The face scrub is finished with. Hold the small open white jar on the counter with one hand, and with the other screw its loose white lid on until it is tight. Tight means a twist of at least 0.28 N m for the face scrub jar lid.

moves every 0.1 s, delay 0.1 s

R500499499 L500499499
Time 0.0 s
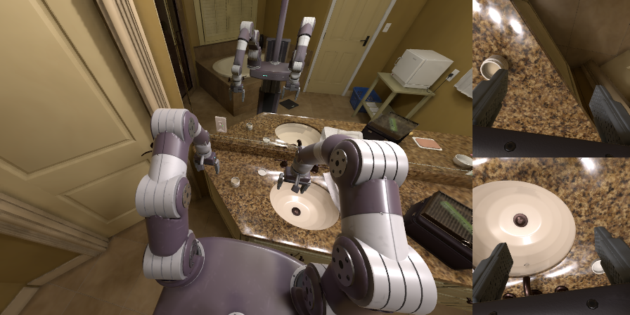C549 R560662343499600500402499521094e556555294 L462671376500600500402500521094e461561329

R499503504502499500500
R497510511506498500500
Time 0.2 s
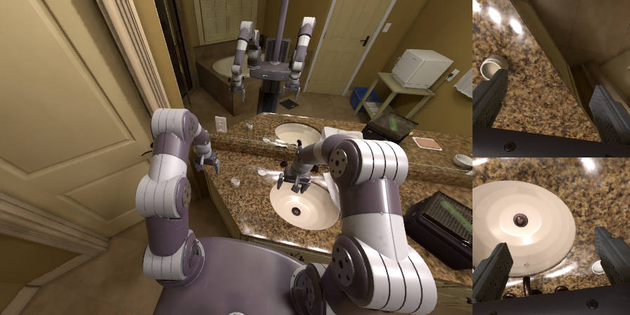C549 R560662344499600501402499521094e556556295 L462670376500600500402500521094e461561329

R493523524512496499500
R488535540519494498500
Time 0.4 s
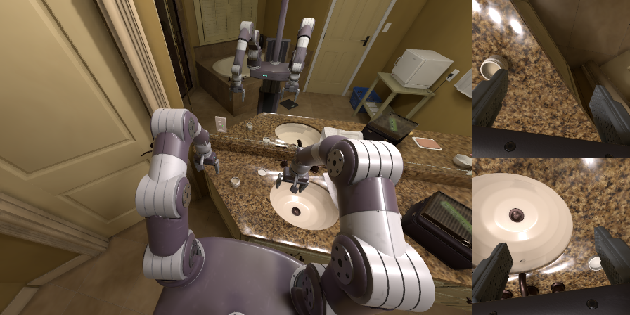C549 R559667349500600509402498518094e556558297 L462670376500600500402500521094e461561329

R485543550524492498500
R483546554527492498500
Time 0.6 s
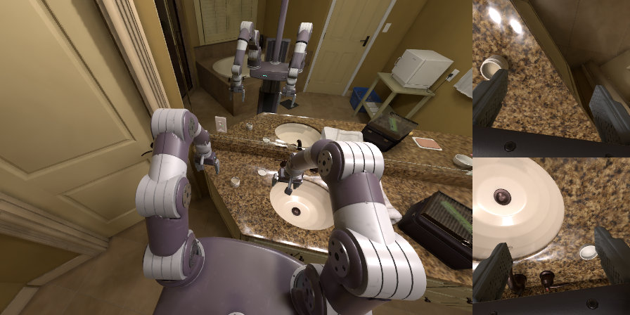C549 R556676360501597524401498512094e554565303 L462670376500600501402500521094e461561329

R485541549525493498500e493553513 Le500501502
R488533540521494499500
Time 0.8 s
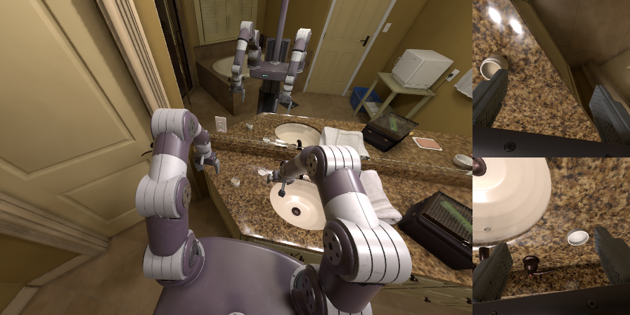C549 R553685370501591541400497507094e553576306 L462670376500600500402500521094e461561329

R488527533519495499500
R487528534519495499500
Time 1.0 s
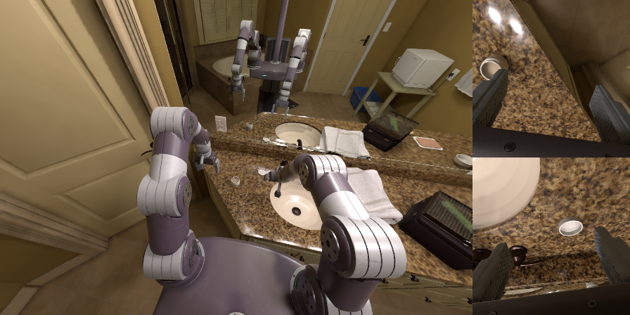C549 R551691378500585552400498503094e551584309 L462669376500600501402500521094e461560329

R486535541522495499500
R486536542522495499500
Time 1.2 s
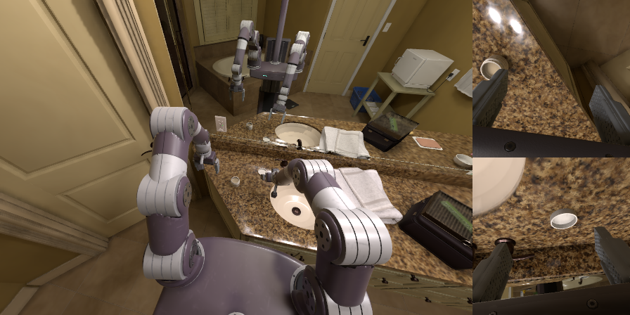C549 R548698387498576564400499499094e550595314 L462669376500600501402500521094e461560329

R490527531517497499500
R494514517511498500500
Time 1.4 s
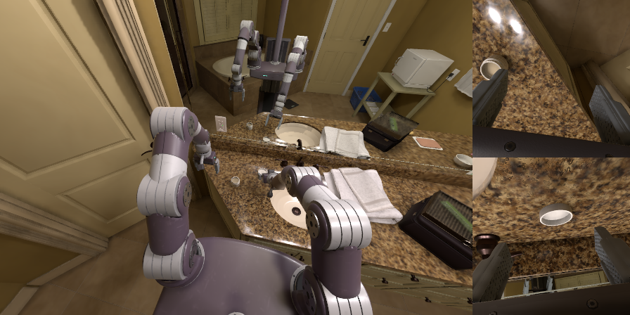C549 R546705394497568573400500497094e549606315 L462670376500600500402500521094e461560328

R497505506506499500500e500523490 Le500501502
hold
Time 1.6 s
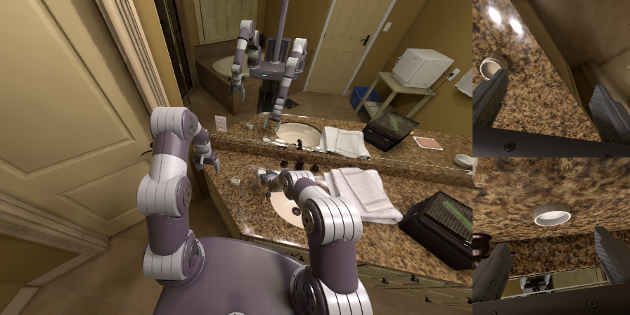C549 R545707396497565576400500496094e549611314 L462670376500600500402500521094e461560328

hold
hold
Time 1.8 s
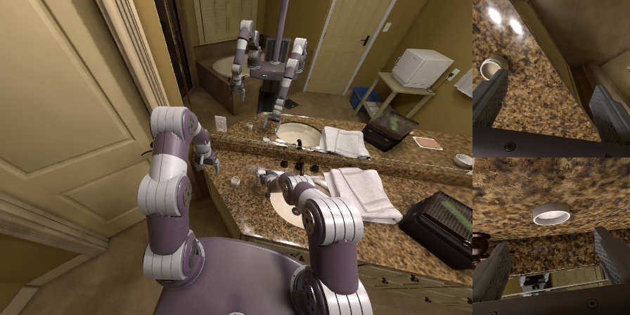C549 R545706396497564577400500496094e549612313 L462669376500600500402500521094e461560329

R500506507500500500480
R500513515
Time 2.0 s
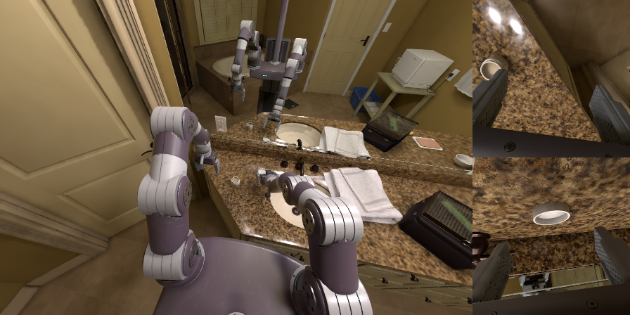C549 R545707398497564577400500496079e549613314 L462670376500600500402500521094e461560329

R500518522
R500520525
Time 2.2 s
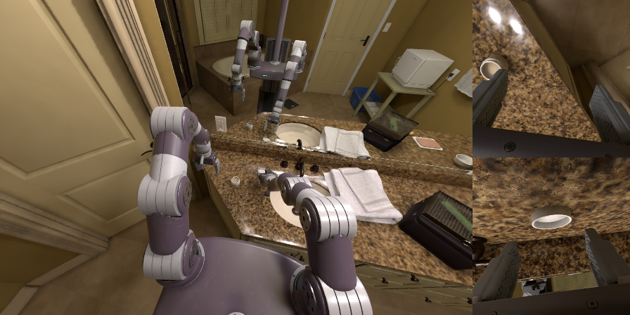C549 R545711402497564576400500496074e549619316 L462670376500600500402500521094e461560329

R499519523
R499516518
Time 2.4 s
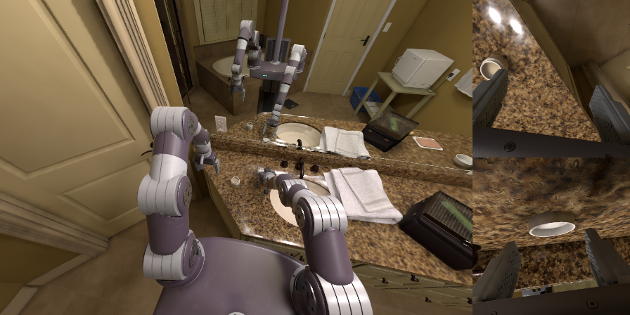C549 R544716408497564576400500496074e549627318 L462670376500600500402500521094e461560329

R500510512
R500505507500500500460
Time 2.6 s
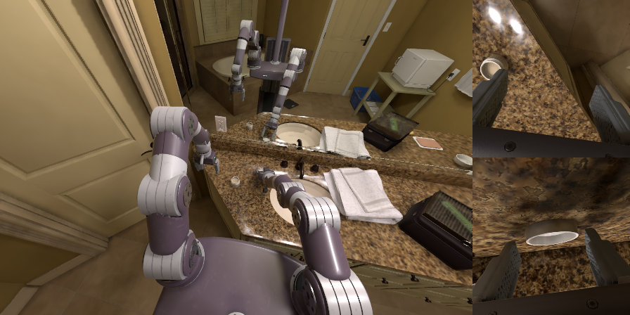C549 R544719411497564576400500496074e549631318 L462670376500600500402500521094e461560329

R500501502501500500460
R500500499501500500460
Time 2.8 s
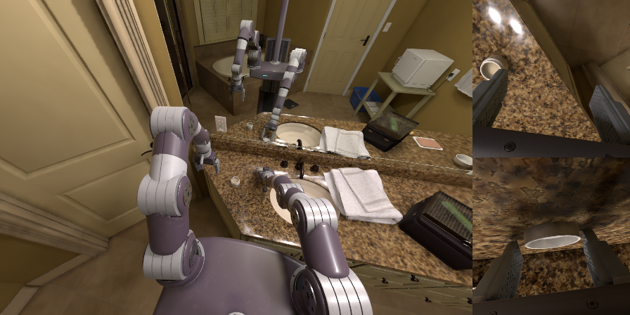C549 R544719412497564577400500495057e549633319 L462670376500600500402500521094e461560329

R500500498500500500490
R500499498500500500490
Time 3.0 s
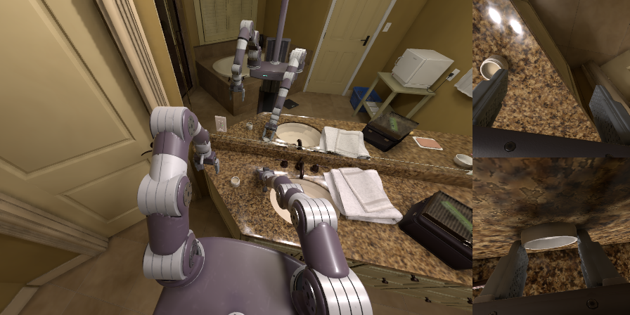C549 R544719412497564577400500496057e549633319 L462670376500600500402500521094e461560329

R500494494500500500490
R501487490500499500500
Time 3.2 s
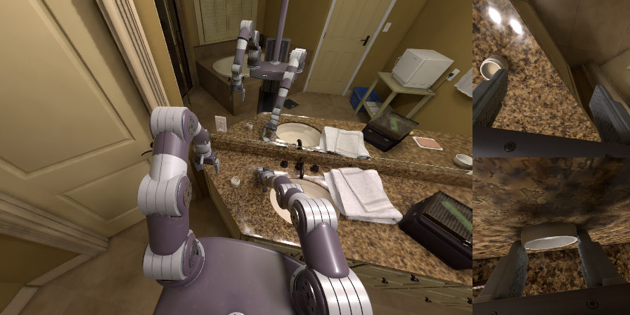C549 R544718411497564577400500496057e549631318 L462670376500600500402500521094e461560329

R502478489502497497500
R505473489504493491500
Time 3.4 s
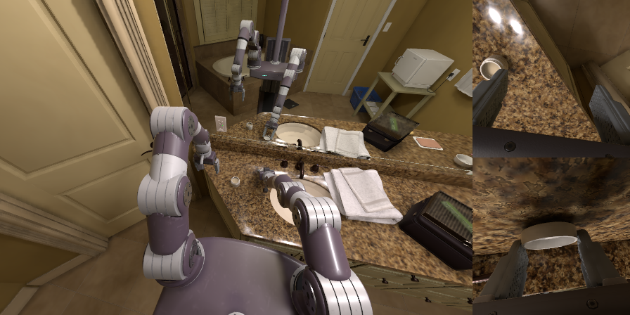C549 R544714409496563577400502494057e549626318 L462670376500600500402500521094e461560329

R508470494508488482500
R511470502512482473500
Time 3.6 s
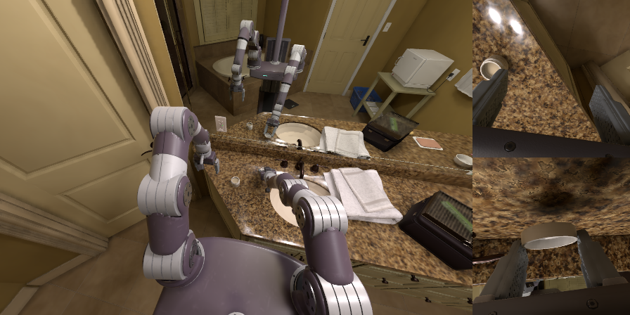C549 R546708407497560580402515486057e550621317 L462670376500600500402500521094e461560329

R513473510516478464500
R512475516519476457500
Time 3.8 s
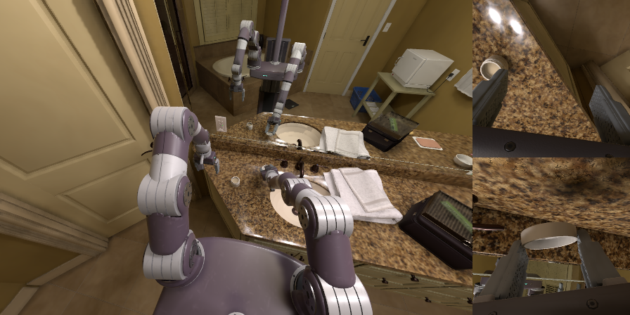C549 R549702410498551586413541473057e551620316 L462669376500600500402500521094e461560329

R507476516520475454500
R501475513521474454500
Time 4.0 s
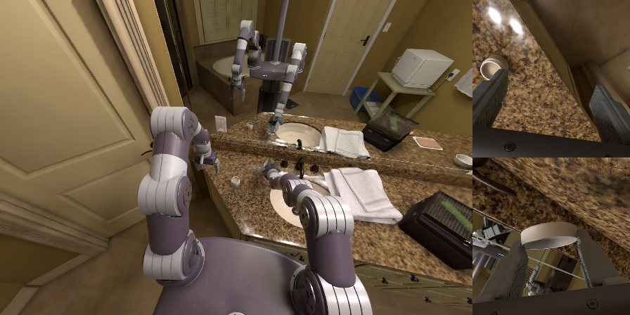C549 R550698413497539592438571467057e552622315 L462670376500600500402500521094e461560329

R493475508522474454500
R485476503523474455500
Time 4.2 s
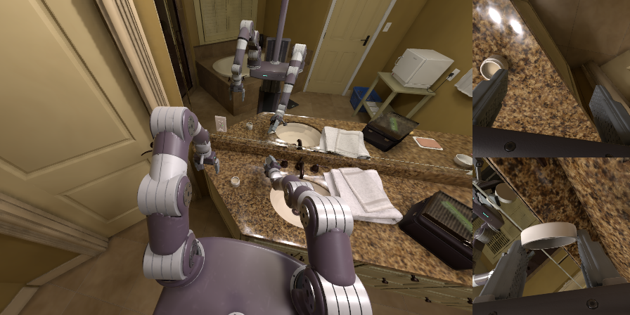C549 R549692415490527596472592472057e554625315 L462670376500600500402500521094e461560329

R479477497525473457500 L502499498
R475480491527473458500 L507498499500501498500
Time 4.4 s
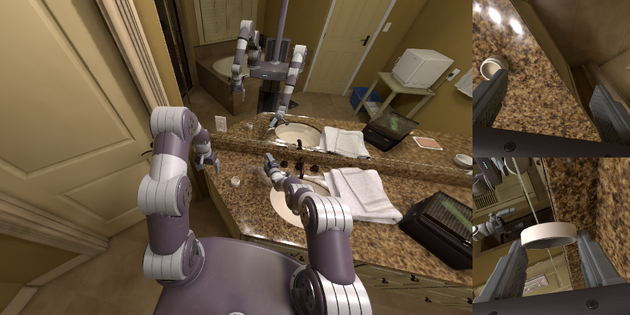C549 R545688416478515596508599487057e556627314 L462670376500600500402500521094e461560329

R471484484530473459500 L527496499500504491500
R469486478532473460500 L550493500500506483500
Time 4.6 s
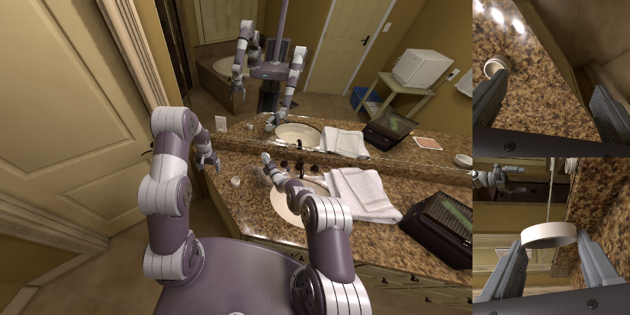C549 R539684413462504593538592512057e558631313 L467669376505600500403505523094e462560329

R469489470534474462500e510512502 L568491499501508477500e506502502
R469492462537474465500 L577491499501510474500
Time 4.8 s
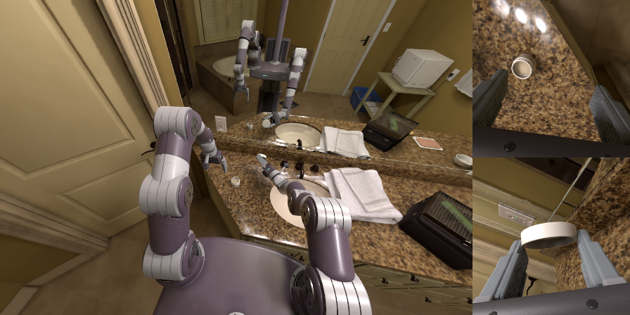C549 R532682407446496584558571541057e559633313 L481667376521598500406520529094e464560329

R471495453539473469500e511513502 L581496499500510474500e509506505
R474498447540473473500 L577501498500509475500
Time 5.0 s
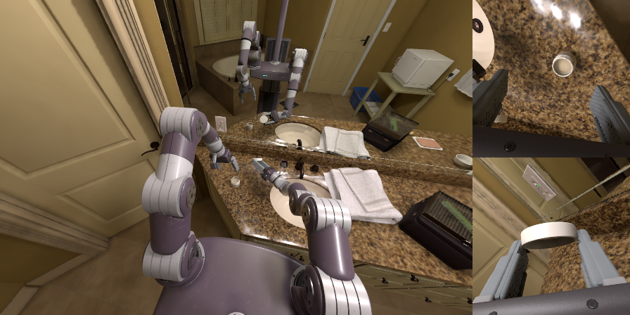C549 R526681398429489570561540568057e561636313 L497667376538592498414536535094e468563331

R480501447537475479500 L556507498500506483500
R486502452532479485500 L533512498501503491500
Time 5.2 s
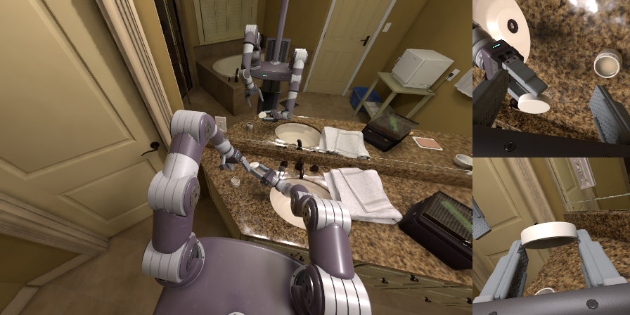C549 R521681387416486552552509585057e563639311 L510669376549587495421547539094e472567333

R492501463524484491500 L517511498501501495500
R496500475515490495500 L508509498
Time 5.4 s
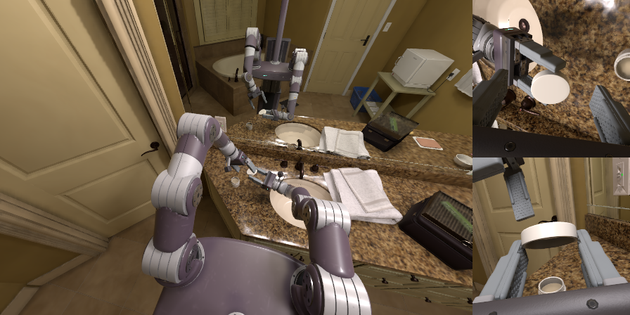C549 R519682379409484539541489591057e563642310 L514671376552585495423550540094e473569334

R498500488507495498500 L503505498
Re503490513 L501502498500500500500e501505499
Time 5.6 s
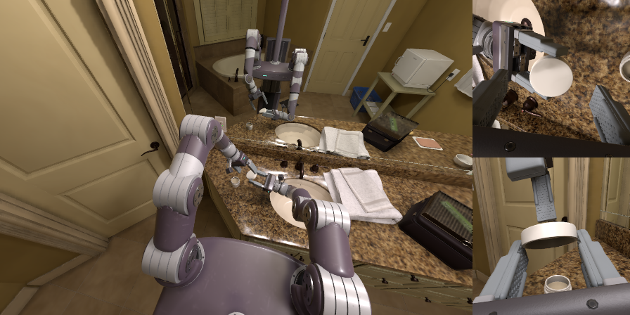C549 R519682376408483534537482591057e564643310 L515673376553585495424550541094e474571335

Re502489513 Le500504498
Re503488513
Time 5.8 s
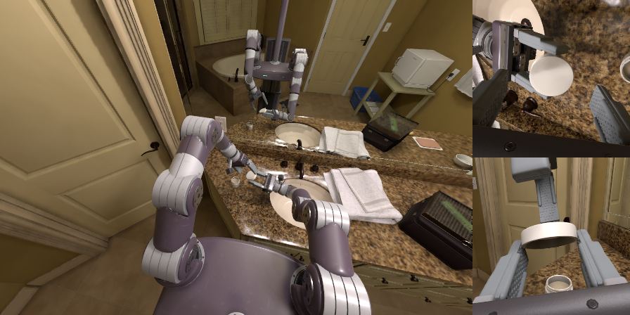C549 R519682376407483534537482591057e564643310 L515673376553585495423550541094e474571334

hold
hold
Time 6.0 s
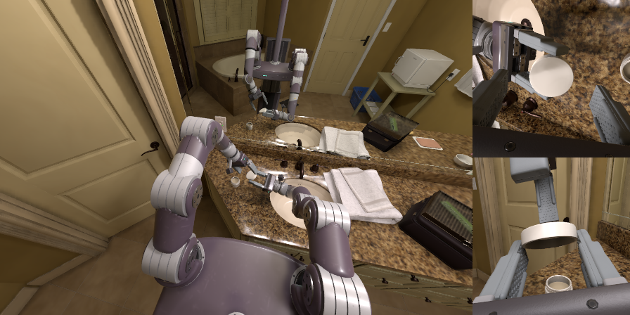C549 R519682376408483534537483591057e565639313 L515672376553585495423550540094e474571334

hold
R500499498
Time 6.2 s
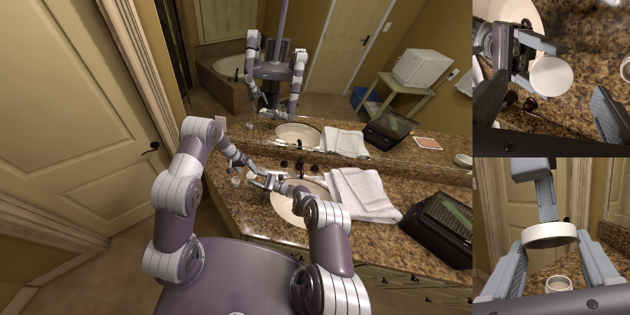C549 R519682376407483534537483591057e565639313 L515672376553585495423550541094e474571334

hold
L499498498
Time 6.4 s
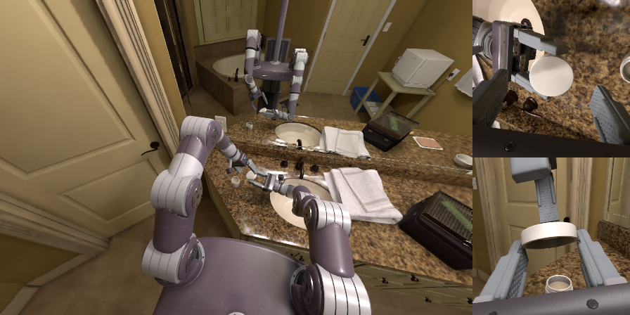C549 R519682376407483534537483591057e565639313 L515672376553585495423550541094e474571334

hold
hold
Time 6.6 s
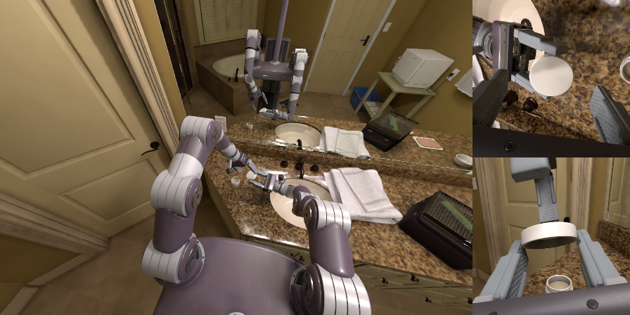C549 R519682376407483534537483591057e565639313 L515672376553585495423550541094e474571334

hold
L504504498500500500482
L507510498
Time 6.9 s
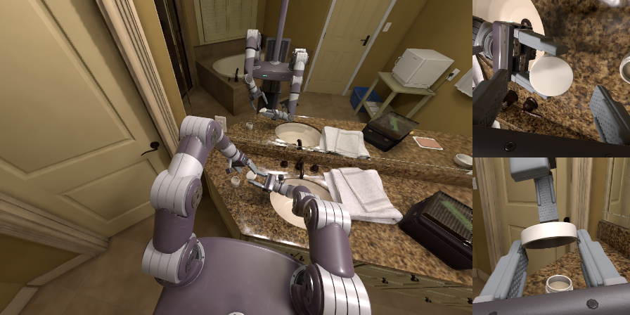C549 R519682376407483534537483591057e565639313 L516673375553585495423550541094e474571334

L509512498
L508512499
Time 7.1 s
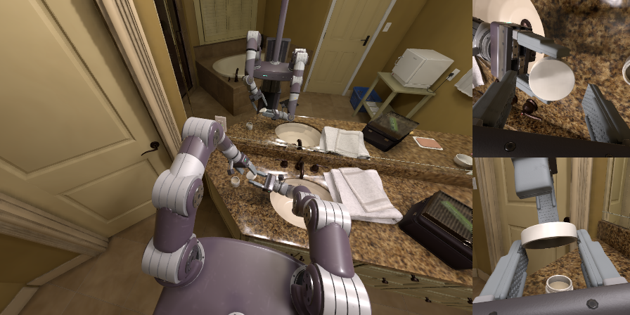C549 R519682376407483534537483591057e565639313 L518676375553585495423550541076e476573335

L506510499
L505507498
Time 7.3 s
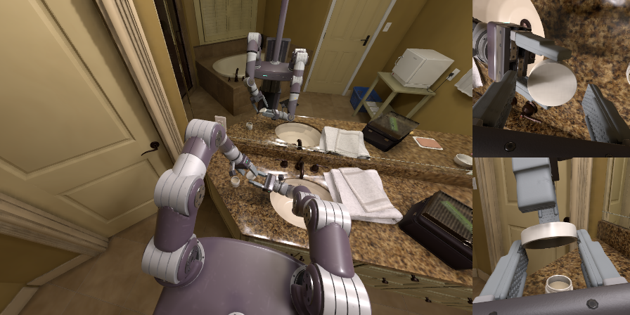C549 R519682376407483534537483591057e565639313 L519678375553585495423550541076e477575335

L503503498
L501501499500500501460
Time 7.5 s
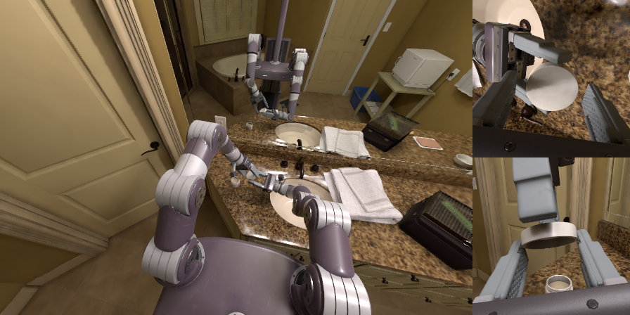C549 R519682376407483534537483591057e565639313 L520679375553585495423550540076e477576336

L500500499500500501460
L500500499500500500460
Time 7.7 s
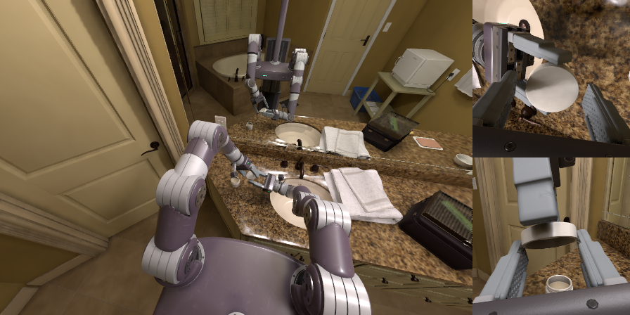C549 R519682376407483534537483591057e565639313 L520679375552585495423549540057e478576336

L500499498500500499490
R499499499500500500519 L500499498500500499490
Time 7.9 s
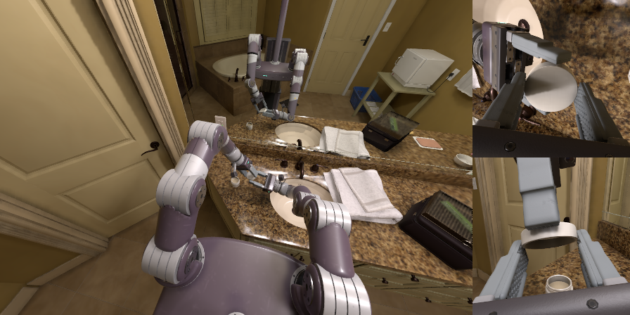C549 R519682376407483534537482591057e565639313 L520679375552585495423549540057e477576336

L500499498500500500490
R499499499500500500500
